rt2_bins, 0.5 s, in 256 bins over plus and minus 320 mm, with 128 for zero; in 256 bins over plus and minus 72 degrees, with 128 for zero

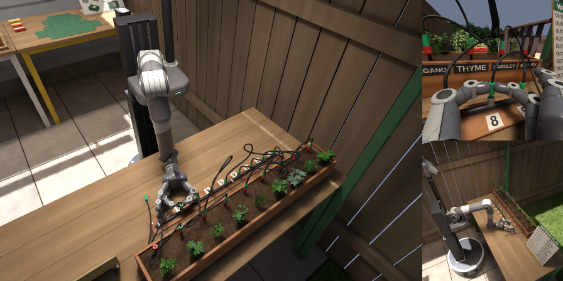R 700 -165 893, 97 -24 -3, -24 -97 2, 5, tips 0 -16 158, 30 95 176, 0 12 160, -30 95 176. Base. Camera 1258 -405 1873, -59 39 -70, 52 85 4

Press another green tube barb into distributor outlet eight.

0 127 128 123 128 128 128 255 128 128 128 128 128 128 128 128 128 128 128 128 128 128 128
